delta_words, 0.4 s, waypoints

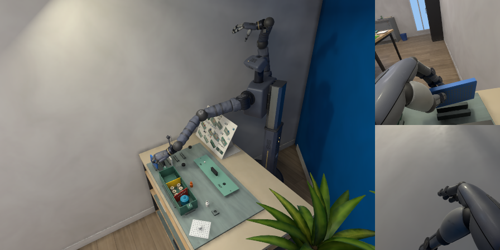R 362 393 1826, -58 73 37, -80 -60 -6, 96, tips 15 -12 123, 21 106 124, 4 106 125, -13 107 122, -28 104 102. L -355 1117 1300, -53 81 25, 74 30 61, 4, tips 15 -36 124, 23 -55 125, 7 -55 125, -10 -40 58, -21 -40 52. Base. Camera 1219, -5 53 84, 100 10 0

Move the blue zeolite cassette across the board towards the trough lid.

R right 1 away 1 L right 29 up 63 near 26 tipaway 4 ccw 25 tipleft 4 close 4t503473487i498513494m499513493r500498499l500499499 B500500500
